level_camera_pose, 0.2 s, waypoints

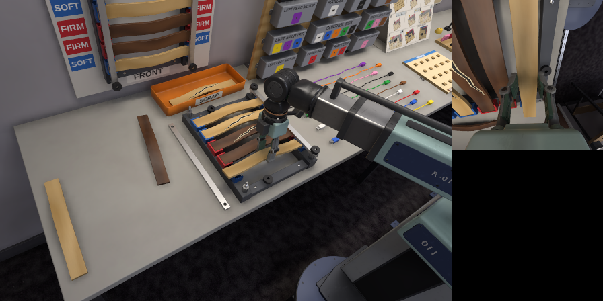R 217 670 556, 5 98 -17, 54 -17 -82, 35. Base. Camera 1517, 11 77 63, 99 -14 0
R554667389505598483554483418035 B500500500

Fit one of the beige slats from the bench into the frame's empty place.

R555668390504599484554484417000
